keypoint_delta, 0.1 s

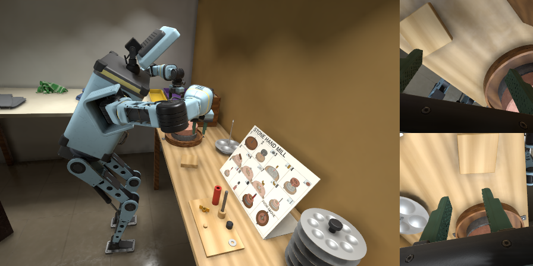R 47 481 962, -3 99 13, -98 0 -20, 41. L -118 511 1451, 0 100 0, 74 0 -67, 110. Base. Camera 1476, 5 45 89, 99 -11 0

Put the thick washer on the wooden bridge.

R519496443501501494501500496 L500500500500500500500500500 B500500500
